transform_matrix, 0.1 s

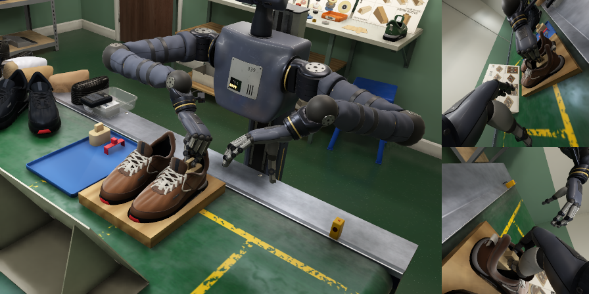R 492 96 919, 40 4 -92, -2 100 3, 3, tips 16 33 124, 16 56 126, 7 45 63, -10 43 56, -22 42 51. L 520 302 1002, 40 -2 -92, -37 91 -18, 96, tips 15 12 123, 21 -106 124, 4 -106 125, -13 -107 122, -28 -104 102. Base. Camera 1322 759 1608, -71 -49 -51, -61 79 9
right matrix: -0.916 -0.023 0.400 0.492 -0.009 0.999 0.039 0.096 -0.400 0.032 -0.916 0.919; gripper: 0.003; thumb: 0.016 0.033 0.124; index: 0.016 0.056 0.126; middle: 0.007 0.045 0.063; ring: -0.010 0.043 0.056; little: -0.022 0.042 0.051
left matrix: -0.838 -0.368 0.403 0.520 -0.410 0.912 -0.021 0.302 -0.360 -0.183 -0.915 1.002; gripper: 0.096; thumb: 0.015 0.012 0.123; index: 0.021 -0.106 0.124; middle: 0.004 -0.106 0.125; ring: -0.013 -0.107 0.122; little: -0.028 -0.104 0.102
base: 0.000 0.000 0.000

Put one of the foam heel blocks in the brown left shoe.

right matrix: -0.916 -0.023 0.400 0.493 -0.009 0.999 0.039 0.096 -0.400 0.032 -0.916 0.907; gripper: 0.000; thumb: 0.017 0.042 0.121; index: 0.018 0.047 0.123; little: -0.021 0.042 0.051
left thumb: 0.016 0.012 0.123; little: -0.028 -0.105 0.102
